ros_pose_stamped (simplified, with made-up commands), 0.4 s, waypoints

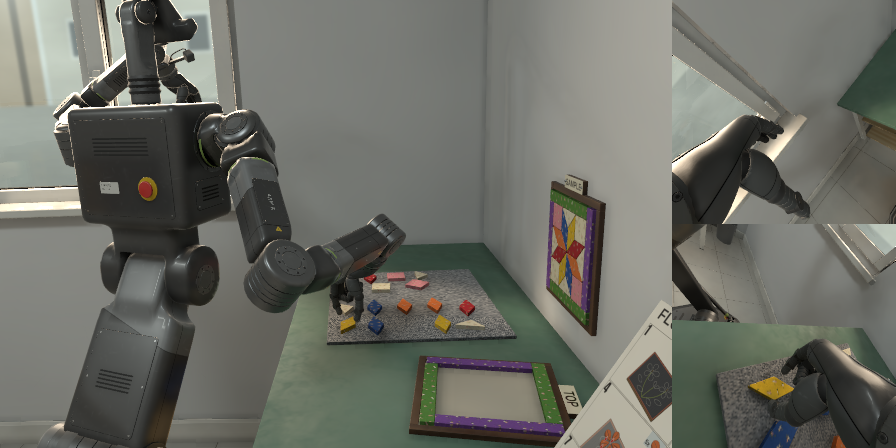R 137 -378 44, 0 -1 -100, 41 91 -1, 26, tips 15 19 125, 15 75 125, 6 44 74, -10 40 66, -22 39 59. L 386 200 478, 0 0 -100, -100 0 0, 96, tips 15 12 123, 21 -106 124, 4 -106 125, -13 -107 122, -28 -104 102. Base. Camera -929 -822 527, 89 39 -23, 39 -92 -4
right_pose: {position: {x: 0.1371, y: -0.3779, z: 0.0441}, orientation: {x: 0.209, y: 0.978, z: -0.003, w: 0.000}}
right_gripper: {position: 0.0258}
right_thumb: {thumb_x: 0.0151, thumb_y: 0.0185, thumb_z: 0.1246}
right_index: {index_x: 0.0153, index_y: 0.0749, index_z: 0.1254}
right_middle: {middle_x: 0.0065, middle_y: 0.0437, middle_z: 0.0742}
right_ring: {ring_x: -0.0102, ring_y: 0.0401, ring_z: 0.0658}
right_little: {little_x: -0.0218, little_y: 0.0390, little_z: 0.0593}
left_pose: {position: {x: 0.3863, y: 0.1996, z: 0.4784}, orientation: {x: -0.707, y: 0.707, z: -0.002, w: 0.000}}
left_gripper: {position: 0.0960}
left_thumb: {thumb_x: 0.0150, thumb_y: 0.0120, thumb_z: 0.1231}
left_index: {index_x: 0.0211, index_y: -0.1057, index_z: 0.1242}
left_middle: {middle_x: 0.0040, middle_y: -0.1062, middle_z: 0.1253}
left_ring: {ring_x: -0.0125, ring_y: -0.1069, ring_z: 0.1215}
left_little: {little_x: -0.0281, little_y: -0.1044, little_z: 0.1022}
base: {forward: 0.0000, left: 0.0000, turn_left: 0.000}

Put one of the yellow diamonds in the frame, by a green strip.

right_pose: {position: {x: 0.1389, y: -0.3756, z: 0.0238}, orientation: {x: 0.197, y: 0.980, z: -0.001, w: 0.001}}
right_gripper: {position: 0.0263}
right_thumb: {thumb_x: 0.0149, thumb_y: 0.0176, thumb_z: 0.1245}
right_index: {index_x: 0.0153, index_y: 0.0769, index_z: 0.1254}
right_middle: {middle_x: 0.0065, middle_y: 0.0437, middle_z: 0.0744}
right_ring: {ring_x: -0.0102, ring_y: 0.0401, ring_z: 0.0655}
right_little: {little_x: -0.0213, little_y: 0.0391, little_z: 0.0591}
left_pose: {position: {x: 0.3863, y: 0.1995, z: 0.4784}, orientation: {x: -0.707, y: 0.707, z: -0.001, w: 0.000}}
